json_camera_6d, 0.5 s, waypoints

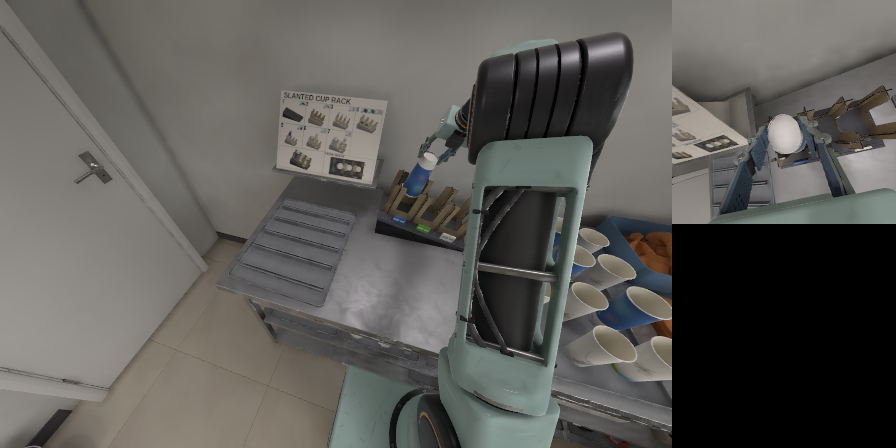R 313 -224 732, -6 18 98, 93 37 -1, 53. Base. Head 17 47. Camera 1570, 0 -68 -73
{"arm": {"position": [0.313, -0.224, 0.732], "rotation": [0.362, -0.912, 0.191, 0.930, 0.367, -0.011], "gripper": 0.053}, "base": [0.000, 0.000, 0.000], "head": [0.297, 0.819]}

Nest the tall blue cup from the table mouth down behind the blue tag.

{"arm": {"position": [0.297, -0.174, 0.792], "rotation": [0.365, -0.911, 0.192, 0.929, 0.370, -0.009], "gripper": 0.052}, "base": [0.000, 0.000, 0.000], "head": [0.296, 0.819]}
